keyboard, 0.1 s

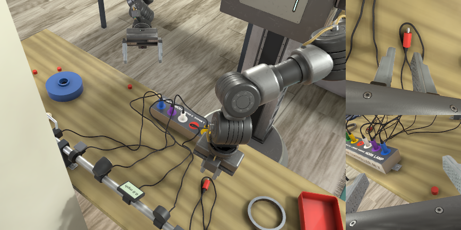R -74 718 914, 7 29 -95, -100 0 -8, 110. L 130 738 473, -8 99 10, 85 12 -51, 25. Base. Camera 826, 3 74 67, 100 -4 0

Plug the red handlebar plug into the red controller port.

L> f8 q2 l2
